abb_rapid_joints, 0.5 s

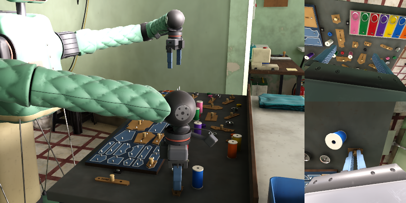R joints 95 45 -107 81 -84 77 14, 911 -348 824, 0 0 -100, 35 -94 0, 11. L joints 101 67 -88 120 100 -98 53, 643 354 1028, 0 0 -100, 0 100 0, 110. Torso joints 564. Camera 1152 -1035 1250, -40 88 -27, 91 41 -1
T_ROB_R: MoveAbsJ [95.4,44.7,-106.8,80.6,-84.0,77.4,14.3], vmax, fine, tool0;
T_ROB_R: g_MoveTo 11.2;
T_ROB_L: MoveAbsJ [101.4,67.2,-88.1,119.8,99.7,-98.2,53.4], vmax, fine, tool0;
T_ROB_L: g_MoveTo 110.0;
Set_torso [563.7];

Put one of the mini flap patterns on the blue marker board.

T_ROB_R: MoveAbsJ [99.6,45.9,-106.6,83.4,-82.2,80.7,15.6], vmax, fine, tool0;
T_ROB_R: g_MoveTo 0.3;
T_ROB_L: MoveAbsJ [101.4,67.2,-88.1,119.9,99.7,-98.3,53.4], vmax, fine, tool0;
